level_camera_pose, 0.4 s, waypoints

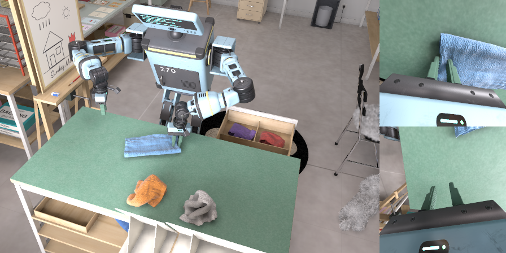R -398 1077 1453, 0 100 1, 7 1 -100, 31. L -25 1203 1354, -12 99 -3, -98 -12 -15, 19. Base. Camera 2019, 2 63 78, 100 -4 0
R401769613500600501507501400031 L494801589488599497402488485019 B500500500

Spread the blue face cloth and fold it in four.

R400769613 L492802588489599497402489485008
